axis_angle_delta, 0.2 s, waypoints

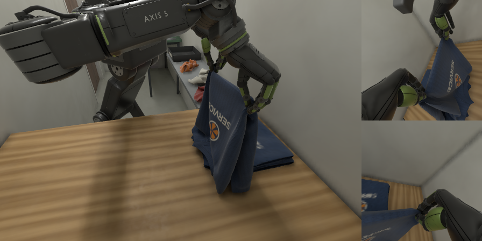R 557 -257 329, 5 0 -100, 99 12 5, 0, tips 19 42 123, 23 57 127, 8 49 127, -12 47 121, -28 50 109. L 405 -86 327, 6 0 -100, -100 -2 -6, 0, tips 14 -47 124, 16 -62 127, 4 -59 126, -12 -48 120, -28 -53 109. Base. Camera 562 -639 547, -34 70 -62, 89 45 2

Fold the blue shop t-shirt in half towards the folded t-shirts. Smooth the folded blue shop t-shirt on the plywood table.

right position: -0.6 1.4 -0.4; rotation: 0.51 0.65 -0.56 0.1; thumb: 0.0 3.0 -1.6; index: -0.4 -2.3 -1.0; middle: -0.3 -1.2 -0.6; ring: 0.0 0.1 0.0; little: 0.0 0.0 0.0
left position: -0.7 1.5 -0.4; rotation: 0.80 0.54 0.25 0.1; thumb: 0.5 -3.3 -1.8; index: 0.3 2.5 -0.9; middle: 0.1 1.2 -0.5; ring: 0.0 0.0 0.0
base: 0.0 0.0 0.0
